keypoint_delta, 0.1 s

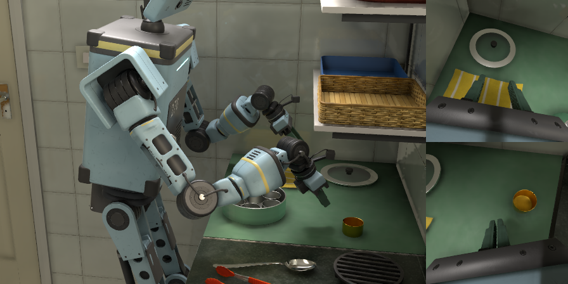R 330 738 1513, 52 84 18, 32 0 -95, 4. L 305 684 1861, 64 76 -10, -16 1 -99, 50. Base. Camera 811, 0 34 94, 100 0 0

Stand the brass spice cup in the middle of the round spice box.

R538505476505500492502500482 L500500500
